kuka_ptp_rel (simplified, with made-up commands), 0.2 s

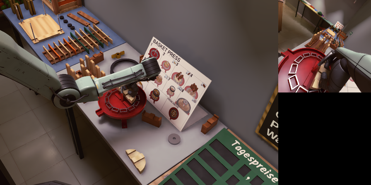R joints -11 26 68 38 -101 -96, 553 219 104, -2 2 -100, -39 92 3, 7, tips 22 37 129, 24 73 131, 8 54 76, -13 51 68. Torso joints 827. Base. Camera 371 -740 1103, 17 68 -72, 97 -23 0

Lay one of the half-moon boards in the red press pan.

PTP_REL {A1 -0.20, A2 0.78, A3 -1.45, A4 -0.50, A5 -0.76, A6 0.81}
GRIP(0.0)
